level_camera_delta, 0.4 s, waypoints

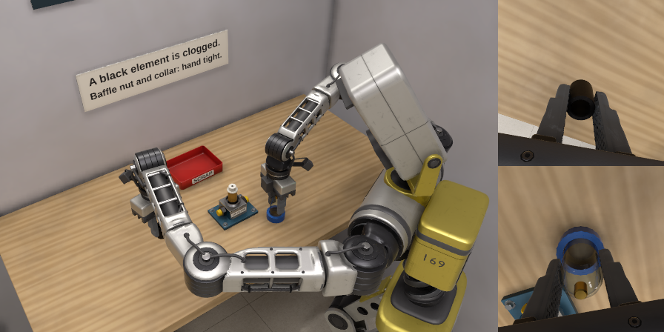R 84 997 1005, 0 100 0, 48 0 -88, 37. L -214 910 835, 0 100 0, 69 0 73, 25. Base. Camera 1047, 0 65 76, 100 -1 0

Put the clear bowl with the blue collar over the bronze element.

R490440501500425500494 L500500500500500500494 B500500500
